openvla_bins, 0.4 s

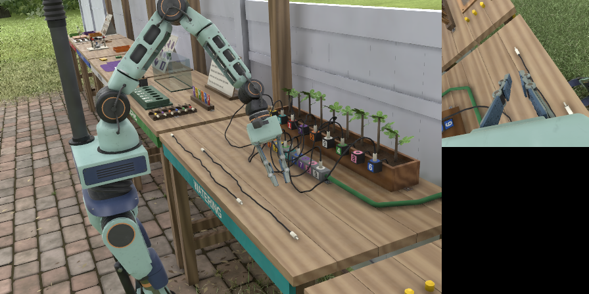R 178 93 1392, 30 94 -14, -95 30 -3, 24. Base. Camera 1595, -9 -93 -36

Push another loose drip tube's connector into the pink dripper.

124 172 112 83 96 133 44 128 128 128
